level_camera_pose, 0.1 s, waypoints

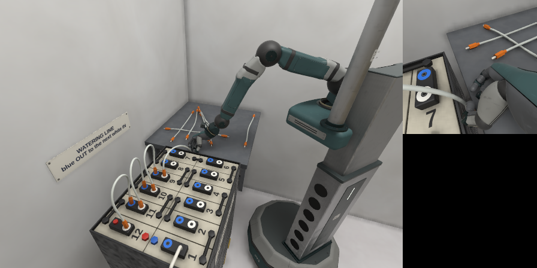R -59 632 805, -44 72 -55, -49 32 81, 10, tips 12 31 104, 18 68 108, 6 44 75. Base. Camera 1479, 0 54 84, 100 1 0
R485658451456572445451532581010t500500500i500500500m500500500 B500500500

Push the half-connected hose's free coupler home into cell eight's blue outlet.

R484663449457571445453535581012t507499502i500498502
